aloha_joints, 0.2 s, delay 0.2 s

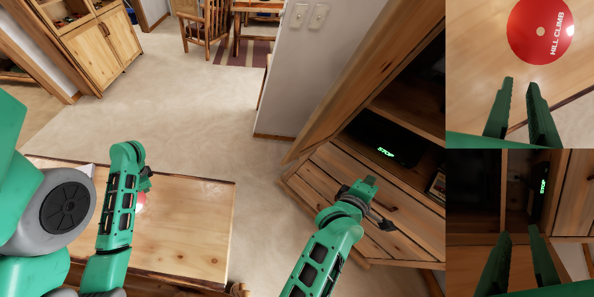R joints -22 7 53 37 135 24 102, 752 9 1036, 98 15 -16, -9 -36 -93, 24. L joints 67 -68 46 125 114 143 65, 32 411 866, -19 -4 -98, -19 98 -1, 20. Torso joints 292. Base. Head 63 56. Camera 232 63 1503, 26 50 -83, 89 -46 0
[1.171, -1.182, 0.808, 2.188, 1.993, 2.491, 1.130, 0.19, -0.382, 0.122, 0.921, 0.654, 2.363, 0.418, 1.789, 0.23, 0.292, 0.000, 0.000, 0.000, 1.098, 0.975]

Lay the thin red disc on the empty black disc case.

[1.513, -1.169, 0.722, 2.218, 2.034, 2.329, 0.938, 0.19, -0.289, 0.137, 0.908, 0.465, 2.437, -0.326, 1.600, 0.23, 0.292, 0.000, 0.000, 0.000, 1.098, 0.975]
